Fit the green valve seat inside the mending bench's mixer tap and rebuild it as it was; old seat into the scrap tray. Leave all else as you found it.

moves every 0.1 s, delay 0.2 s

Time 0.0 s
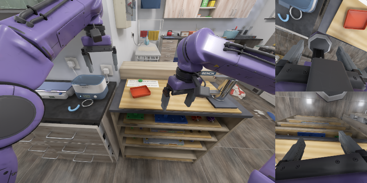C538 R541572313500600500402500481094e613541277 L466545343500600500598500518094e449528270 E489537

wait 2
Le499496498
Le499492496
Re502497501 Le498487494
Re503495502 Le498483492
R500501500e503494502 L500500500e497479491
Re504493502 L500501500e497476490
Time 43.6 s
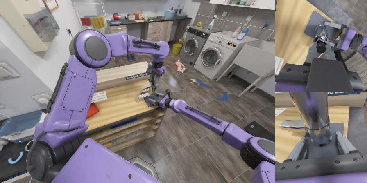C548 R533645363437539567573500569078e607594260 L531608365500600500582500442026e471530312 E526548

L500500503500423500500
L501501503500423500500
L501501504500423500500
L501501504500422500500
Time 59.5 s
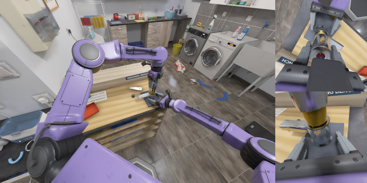C548 R533645363437539567573500569078e607593259 L531611365500600500430500428055e461539322 E526548

L499462502499505500500
L491462497499510500500e487488494
L478466487499515501500e470486494
L464478478500520501500
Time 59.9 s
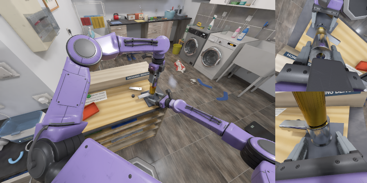C548 R533645363437539567573500569078e607593259 L530599365500600500428500430055e460535320 E526548

L452496470499522501500
L448516466499523500500
L448534466499524500500
L453547468499524500500
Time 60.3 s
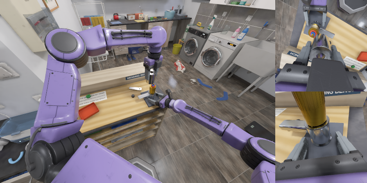C548 R533645363437539567573500569078e607594260 L519592357500600501416500446055e444532318 E526548

L458556472499524501500
L465563476499524501500e458532505
L471568480499524501500
L478571485499524500500
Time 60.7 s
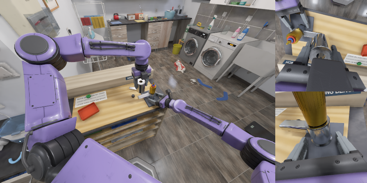C548 R533645363437539567573500569078e607594260 L505606347500600501405500469055e427538318 E526548

L483572490499523500500
L489567494499521500500
L494558497499517500500e498527511
L498544499500511500500
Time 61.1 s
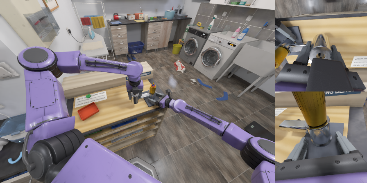C548 R533645363437539567573500569078e608593259 L497627342500600500400500494055e421548321 E526548

L499530501500506500500
L500518502
hold
L501505503
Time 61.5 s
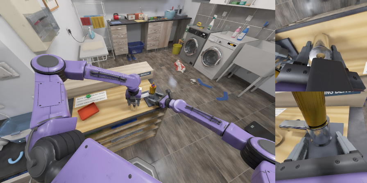C548 R533645363437539567573500569078e607593259 L496640340499600500400499507055e421554323 E526548

hold
hold
L501503503499500500514
hold
hold
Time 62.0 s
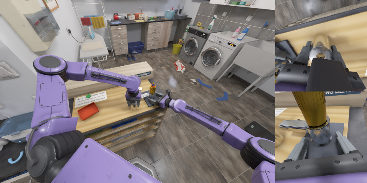C548 R533645363437539567573500569078e607593260 L496641341500600500400500507055e421554324 E526548

hold
L500500503
L500495503
L501487503
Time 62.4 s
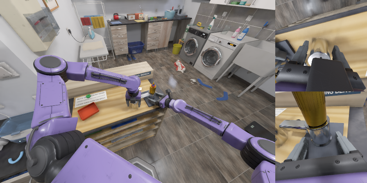C548 R533645363437539567573500569078e607593259 L496642341500600500400500507069e421554324 E526548

L501472503500502500500
L503457504500504500500
L508444508500507500500e497482491
L514439512499511500500
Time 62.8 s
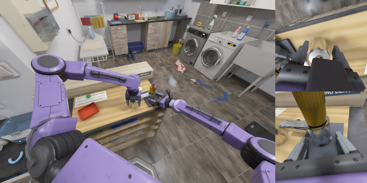C548 R533645363437539567573500569078e607593259 L496636341500600500400500508069e420551322 E526548

L523439519499513500500
L532442525499514500500
L540449531500514500500
L547456534500515500500
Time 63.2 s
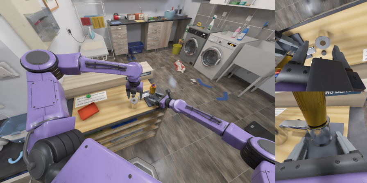C548 R533645363437539567573500569078e608593260 L500617344500600500402500519069e424545321 E526548

L552466538500515500500
L555476541500515500500e561501512
L554493541499514500500
L550510538500514500500
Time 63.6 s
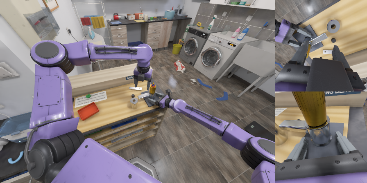C548 R533645363437539567573500569078e607593260 L514603354500600500406500534069e440541323 E526548

L538531530500513500500
L525543520500510499500
L512544512500507499500
L505536507
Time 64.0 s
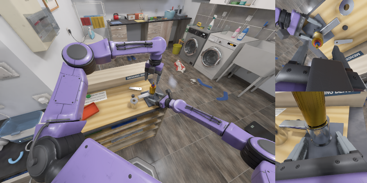C548 R533645363437539567573500569078e607593260 L529607364499600499413500549069e456547327 E526548

L501523505
hold
hold
L501504503
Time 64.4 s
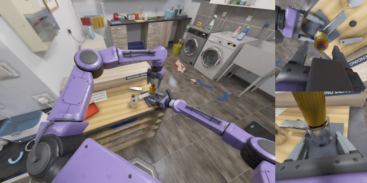C548 R533645363437539567573500569078e607593259 L531616365500600499415500552069e457551328 E526548

hold
hold
L500502503500500500460
L501502503500500500460
